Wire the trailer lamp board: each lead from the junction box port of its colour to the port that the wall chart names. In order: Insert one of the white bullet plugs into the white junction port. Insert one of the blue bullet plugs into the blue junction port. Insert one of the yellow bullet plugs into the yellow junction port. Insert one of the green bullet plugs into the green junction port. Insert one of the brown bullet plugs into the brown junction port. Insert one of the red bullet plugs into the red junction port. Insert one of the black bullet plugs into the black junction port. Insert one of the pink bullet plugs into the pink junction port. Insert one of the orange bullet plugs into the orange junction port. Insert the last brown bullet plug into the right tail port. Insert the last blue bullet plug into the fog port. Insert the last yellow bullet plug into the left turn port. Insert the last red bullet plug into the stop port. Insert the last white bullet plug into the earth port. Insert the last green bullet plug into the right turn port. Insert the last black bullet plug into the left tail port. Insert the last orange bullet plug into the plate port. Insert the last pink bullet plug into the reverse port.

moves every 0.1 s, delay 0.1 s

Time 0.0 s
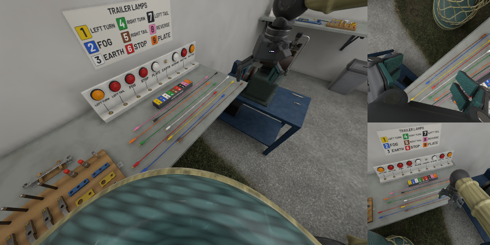C551 R570568361500600500402500519112e640484267 E511551

hold
R500498500
R500494500e500495500
R499489500e500488500
R499484500e500483501
R499479500e500480500
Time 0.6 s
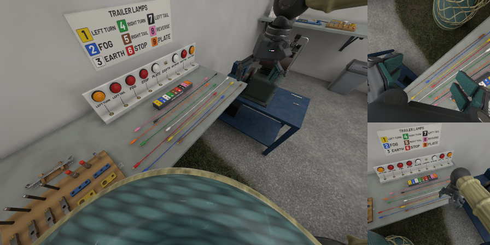C551 R570568361500600500402500519112e640484267 E511551

R500475500e499478499
R500474499e499478498
R499477499e500479499
R499480500e500479501
R500480501e500479501
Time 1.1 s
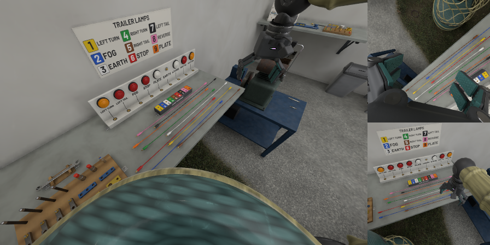C551 R570566361500600500402500519112e640484267 E511551

R500479500e500479500
R499479499e500479500
R499479500e500479500
R499480500e500480501
R500480500e500480500
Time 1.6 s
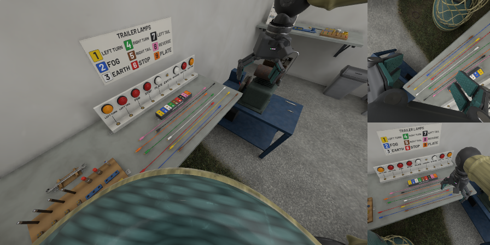C551 R570566361500600500402500519112e640485267 E511551

R500480500e500480500
R499480500e500480500
R499479500e500480500
R500481500e500480500
R500481500e500480500
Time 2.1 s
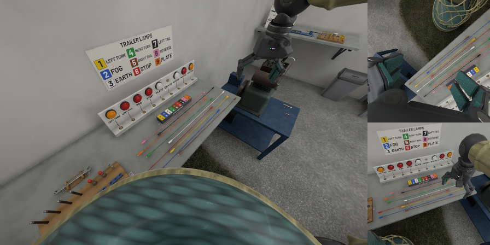C551 R570566361500600500402500519112e640485267 E511551

R499480500e500480500
R499480500e500480500
R499483500e501481501
R500489500e501485502
R500495500e501492501
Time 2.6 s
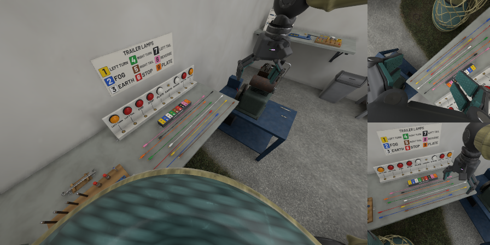C551 R570567361500600500402500519112e640484267 E511551

hold
hold
hold
hold
hold
B500500496
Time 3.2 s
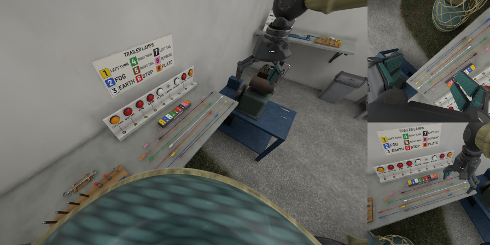C551 R570568361500600500402500519112e640484268 E511551

B500500485
B500500471
R501499498 B500500459
B500500448
R501500499 B500500439
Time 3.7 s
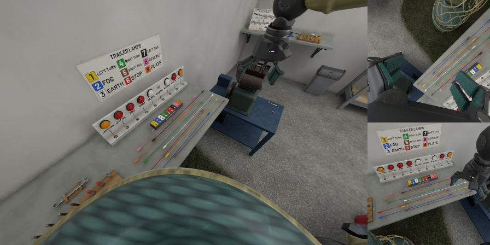C551 R571568361500600500402500519112e639484270 E511551

B500500432
R500499499 B500500428
B500500426
B500500427
B500500430
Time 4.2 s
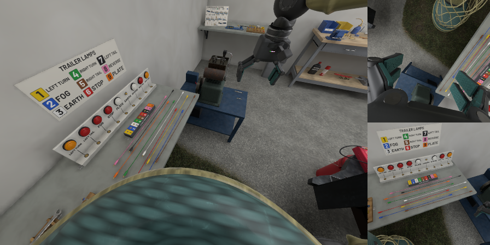C551 R571568361500600500402500519112e639484271 E511551

B500500436
B500500445
B500500456
R498500501 B500500467
B500500480
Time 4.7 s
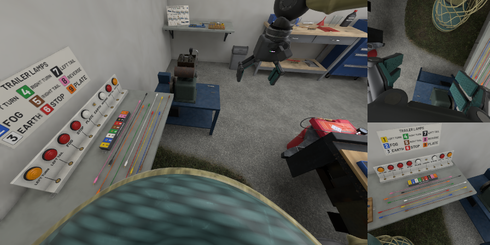C551 R571568361499600500402499519112e640485269 E511551

R498500501 B501500494
B508500503
R498500502 B520500509
B532500513
B543501517
